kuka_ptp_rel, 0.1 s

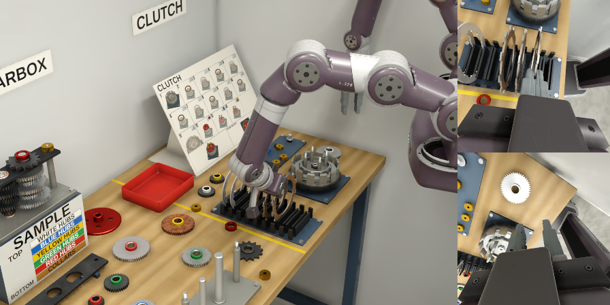R joints 22 26 28 113 -2 13 41, 352 -307 178, 0 -1 -100, -88 -47 1, 30. L joints 13 68 4 90 -128 -55 21, 450 129 127, -14 -69 -71, -98 20 0, 3. Torso joints 908. Base. Camera 90 1446 1019, 30 -81 -50, -94 -35 0

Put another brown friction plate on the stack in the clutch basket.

L: PTP_REL {A1 -0.77, A2 -3.08, A3 0.03, A4 2.32, A5 0.25, A6 -0.12, A7 0.91}
L: GRIP(0.5)
